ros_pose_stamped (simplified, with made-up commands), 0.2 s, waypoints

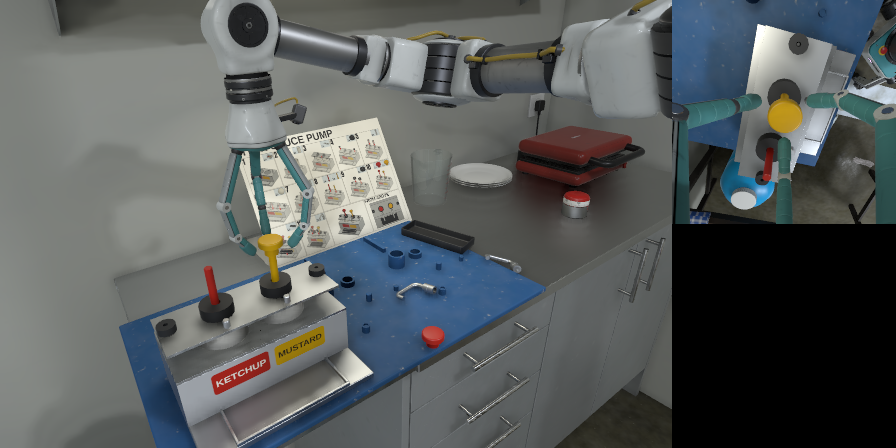R 488 -374 231, 0 0 -100, -29 96 0, 55, tips 0 -34 199, 29 17 199, -29 17 200. Base. Camera 381 203 525, 1 -90 -43, -100 2 -6
pose: {position: {x: 0.4876, y: -0.3739, z: 0.2306}, orientation: {x: -0.145, y: 0.989, z: 0.000, w: 0.000}}
gripper: {position: 0.0546}
thumb: {thumb_x: 0.0000, thumb_y: -0.0336, thumb_z: 0.1994}
index: {index_x: 0.0293, index_y: 0.0171, index_z: 0.1992}
middle: {middle_x: -0.0288, middle_y: 0.0172, middle_z: 0.1996}
base: {forward: 0.0000, left: 0.0000, turn_left: 0.000}

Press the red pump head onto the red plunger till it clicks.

pose: {position: {x: 0.4770, y: -0.3742, z: 0.2467}, orientation: {x: -0.145, y: 0.990, z: 0.000, w: 0.000}}
gripper: {position: 0.0556}
thumb: {thumb_x: 0.0000, thumb_y: -0.0340, thumb_z: 0.1994}
index: {index_x: 0.0294, index_y: 0.0171, index_z: 0.1991}
middle: {middle_x: -0.0296, middle_y: 0.0171, middle_z: 0.1995}
